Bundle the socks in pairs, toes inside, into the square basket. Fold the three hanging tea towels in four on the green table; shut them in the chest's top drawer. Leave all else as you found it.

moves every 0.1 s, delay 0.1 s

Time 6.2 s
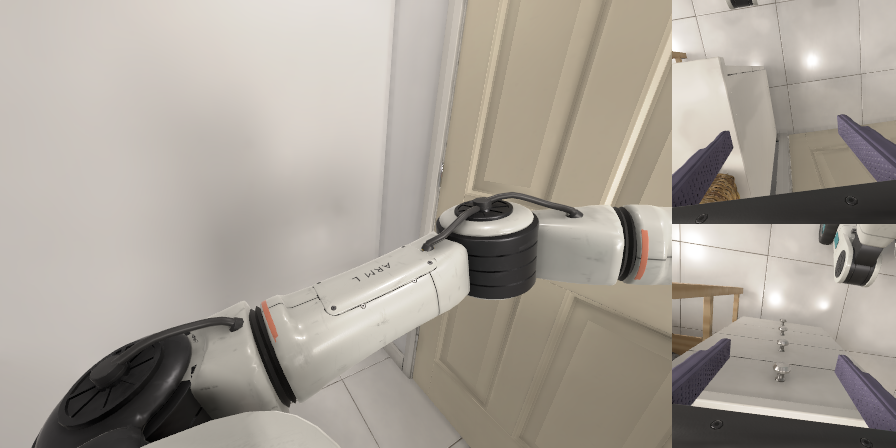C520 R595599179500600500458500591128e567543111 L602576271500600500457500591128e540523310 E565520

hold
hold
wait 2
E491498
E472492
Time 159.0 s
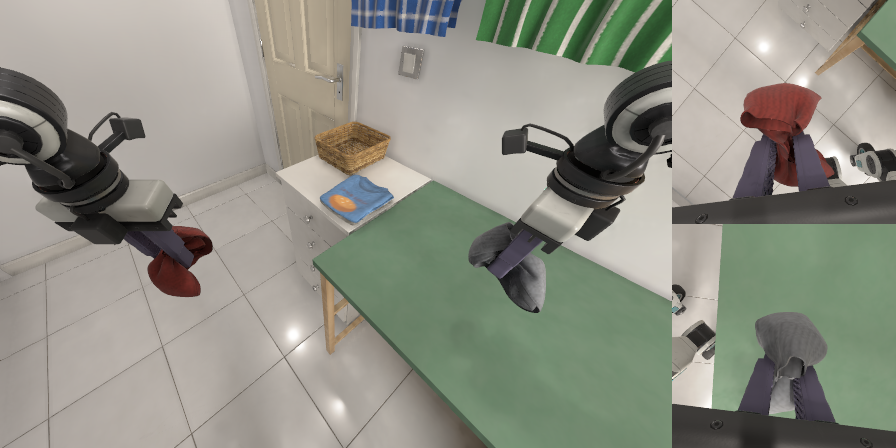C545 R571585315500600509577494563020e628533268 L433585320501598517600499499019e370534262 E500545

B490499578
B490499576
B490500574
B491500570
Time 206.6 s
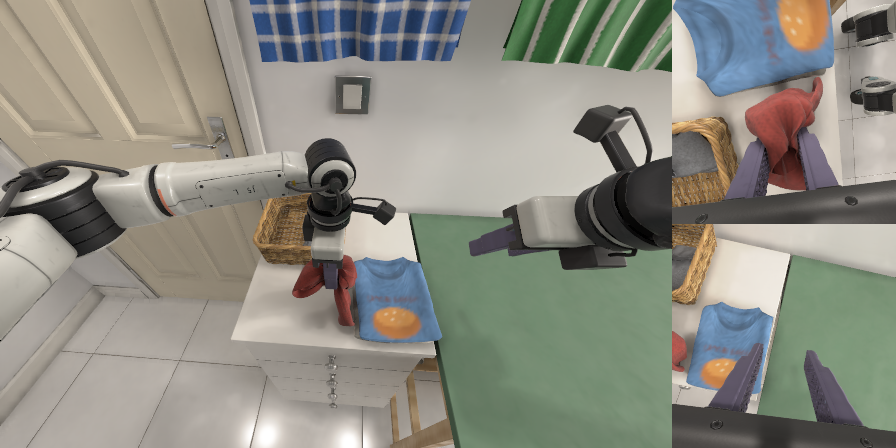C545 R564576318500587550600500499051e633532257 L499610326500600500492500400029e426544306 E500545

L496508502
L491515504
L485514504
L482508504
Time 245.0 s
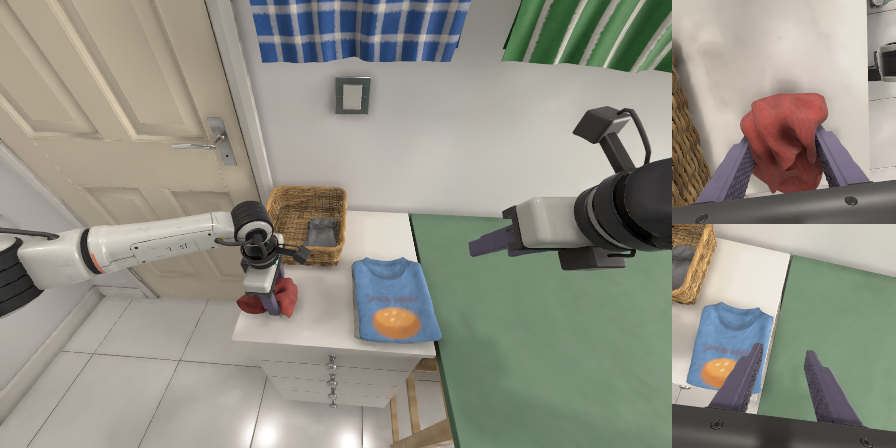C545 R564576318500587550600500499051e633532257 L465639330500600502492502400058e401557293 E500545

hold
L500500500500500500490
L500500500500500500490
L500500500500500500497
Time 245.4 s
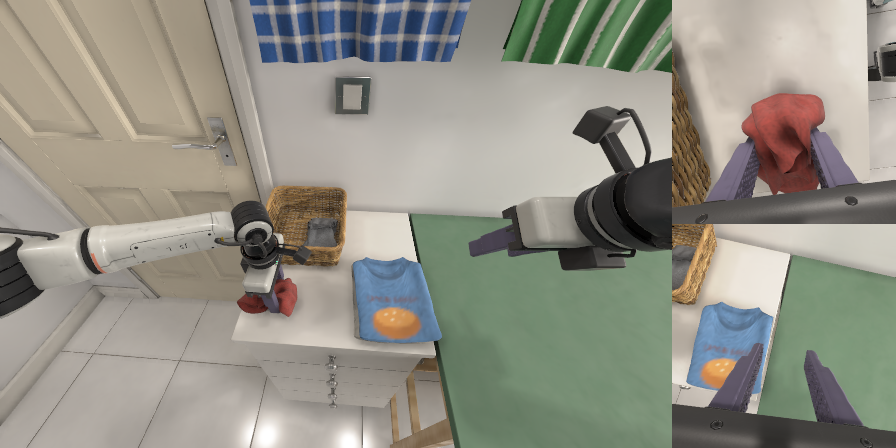C545 R564576318500587550600500499051e633532257 L465639330500600502492502400049e401557293 E500545

hold
hold
hold
L500500500500500500490
L500500500500500500490
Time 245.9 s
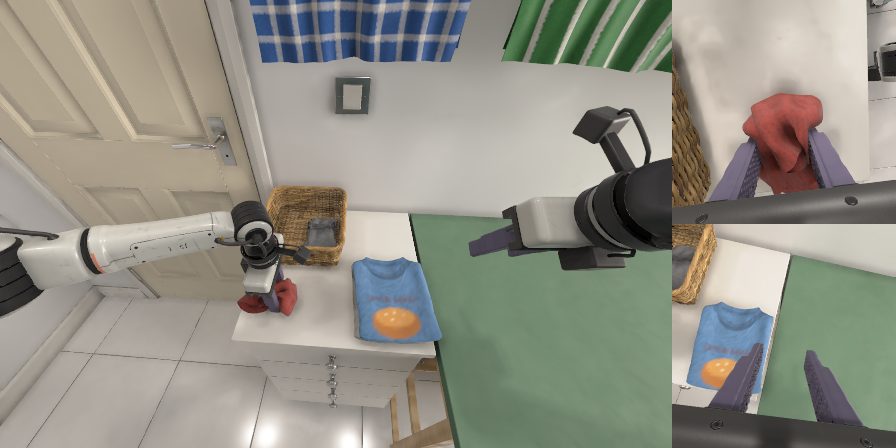C545 R564576318500587550600500499051e633532257 L465639330500600502492502400037e401557293 E500545

L500500500500500500497
hold
L500500500500500500497
hold
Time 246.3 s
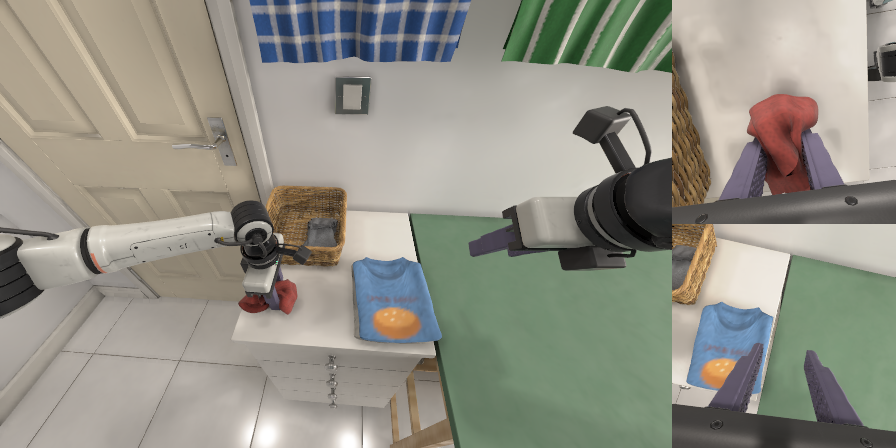C545 R564576318500587550600500499051e633532257 L465638330500600502492502400032e401557293 E500545

hold
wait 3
L500493501
L500485501
L500482500
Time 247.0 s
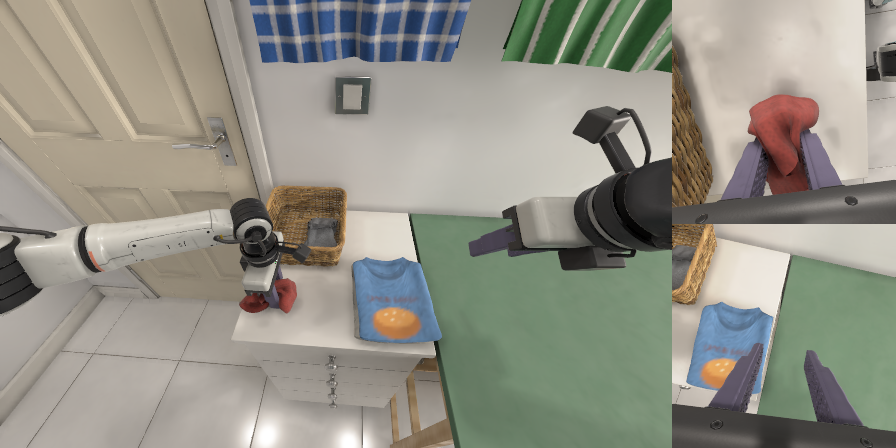C545 R564576318500587550600500499051e633532257 L465635330500600502492502400032e400555293 E500545

L500482500
L500482500
L500483500
L500490500
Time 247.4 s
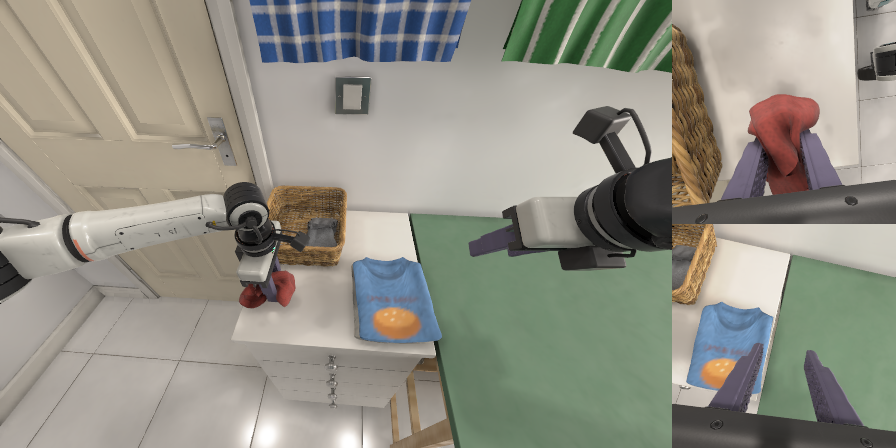C545 R564576318500587550600500499051e633532257 L465627330500600502492502400032e399552294 E500545

L500497500
hold
hold
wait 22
L500485501501493499500
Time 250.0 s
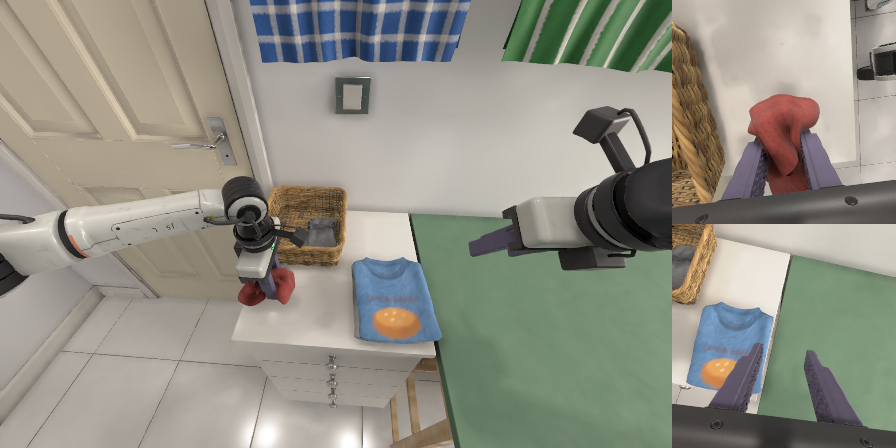C545 R564576318500587550600500499051e633532257 L465627330500600502492502400032e399552294 E500545

L500470503502486499497
L499465503503485499496
L499468503502485499508
L500475507502484499500
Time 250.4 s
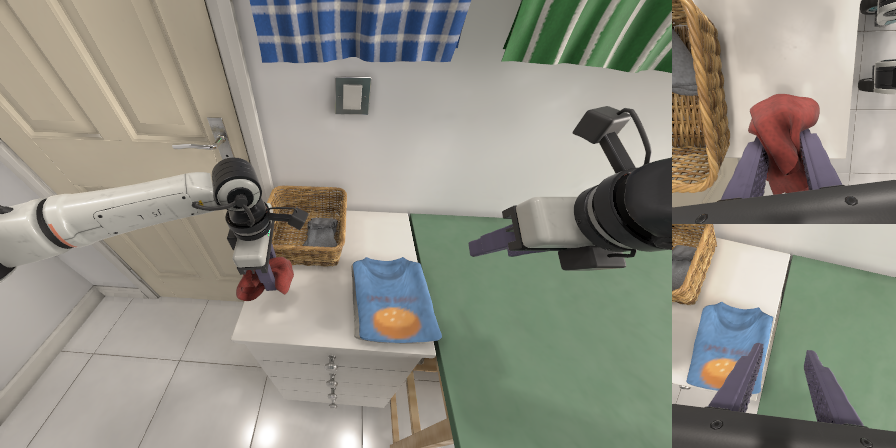C545 R564576318500587550600500499051e633532257 L465614331501600505511505401032e397546294 E500545

L501482512503484498500
L501486513503485498500
L500486513504485498500
L501486513504484498500
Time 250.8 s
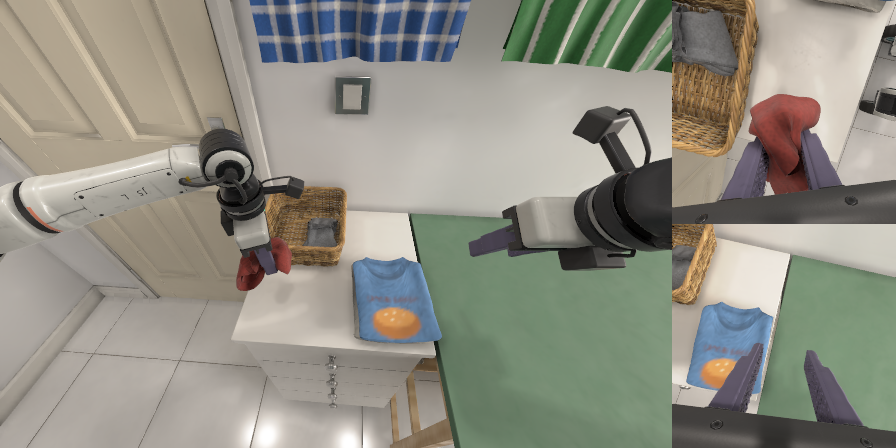C545 R564576318500587550600500499051e633532257 L465606336502600510535508407031e398544295 E500545

L500487513504484499500
L501492515503485498500
L501496516503486497500
L501498517503486496500
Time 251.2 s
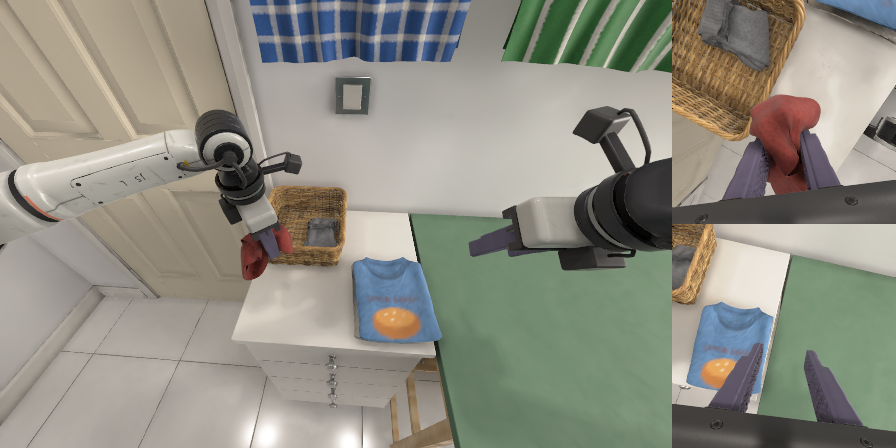C545 R564576318500587550600500499051e633532257 L466602343502599515557511418031e399543296 E500545

L501498517504485496500
L501499517504486496500
L501499516503486496500
L501498516503486496500
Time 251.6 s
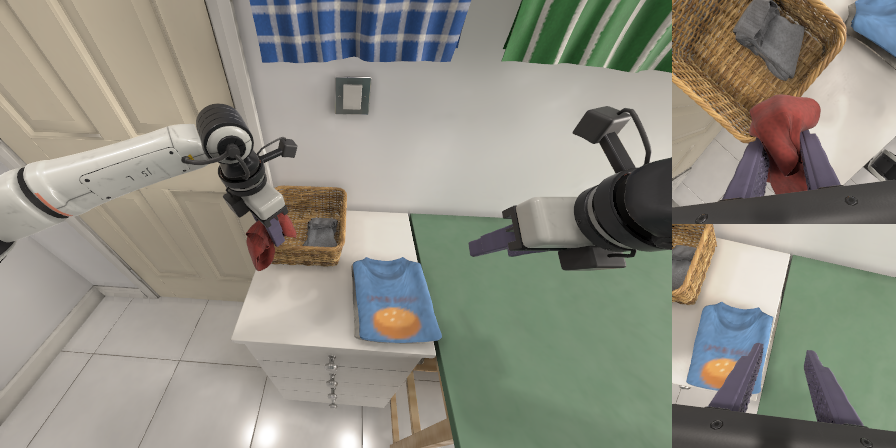C545 R564576318500587550600500499051e633532257 L466601350504598521574511434031e400544296 E500545

L501498517503486496500
L501498517503485496500
L501499517504485496500
L501503520504485496500e505499503
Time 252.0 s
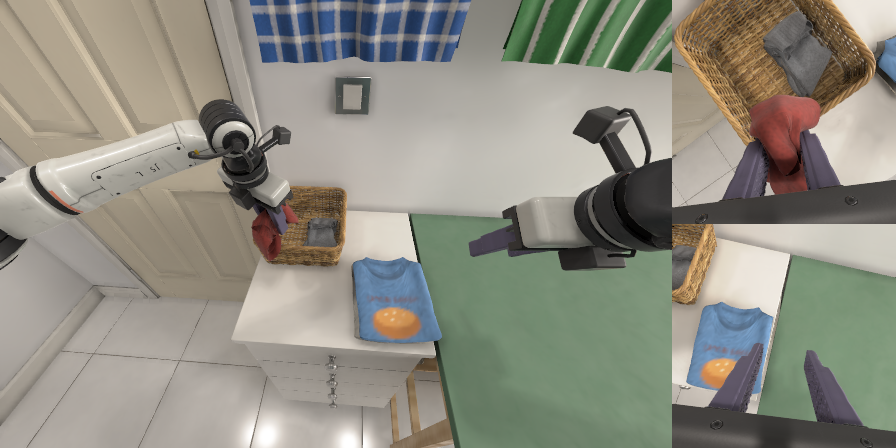C545 R564576318500587550600500499051e633532257 L466600358505596526588508453031e402544297 E500545

L502506523504485495500e506502503
L502506524504485494500
L501507524504485494500
L502507524504485494500
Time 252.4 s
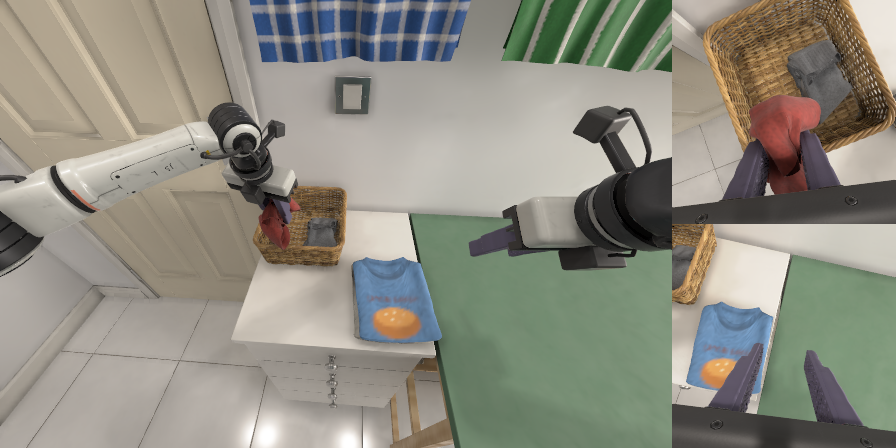C545 R564576318500587550600500499051e633532257 L467603368506595532597503475031e406546299 E500545

L502509523504485494500
L501517520503491497500
L501526517
L501530515
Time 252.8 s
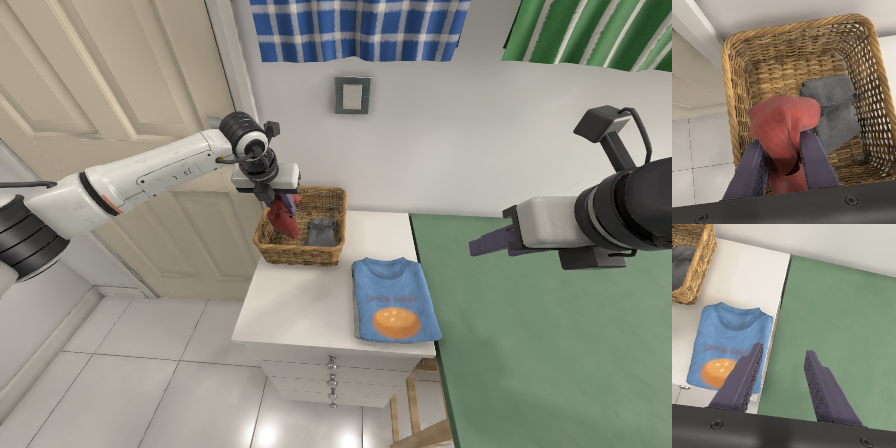C545 R564576318500587550600500499051e633532257 L468609377506593537600497492031e411550300 E500545

L501530514
L501528511
L501525507
L500523504
